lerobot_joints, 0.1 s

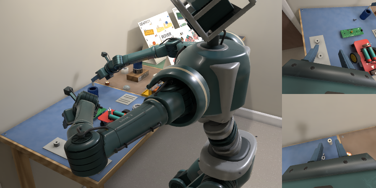R joints 78 27 -98 54 -135 32 58, 752 -238 54, 78 -1 -62, -1 -100 0, 41. L joints 71 79 -82 131 -125 49 39, 452 248 130, 62 -27 -74, -41 -91 -1, 66. Torso joints 365. Base. Camera -257 911 745, 47 -75 -47, -85 -52 0
{"right_j1.pos": 77.5, "right_j2.pos": 27.3, "right_j3.pos": -98.0, "right_j4.pos": 54.3, "right_j5.pos": -135.2, "right_j6.pos": 32.4, "right_j7.pos": 57.6, "right_grip.pos": 37, "left_j1.pos": 71.5, "left_j2.pos": 78.8, "left_j3.pos": -82.2, "left_j4.pos": 131.1, "left_j5.pos": -125.0, "left_j6.pos": 48.8, "left_j7.pos": 38.6, "left_grip.pos": 60, "t1.pos": 365.2, "forward.pos": 0.0, "left.pos": 0.0, "turn_left.pos": 0.0}

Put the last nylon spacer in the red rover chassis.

{"right_j1.pos": 76.0, "right_j2.pos": 22.5, "right_j3.pos": -98.0, "right_j4.pos": 44.2, "right_j5.pos": -130.3, "right_j6.pos": 28.0, "right_j7.pos": 51.8, "right_grip.pos": 37, "left_j1.pos": 71.5, "left_j2.pos": 78.8, "left_j3.pos": -82.2, "left_j4.pos": 131.1, "left_j5.pos": -125.0, "left_j6.pos": 48.7, "left_j7.pos": 38.5, "left_grip.pos": 60, "t1.pos": 365.2, "forward.pos": 0.0, "left.pos": -0.1, "turn_left.pos": 0.0}
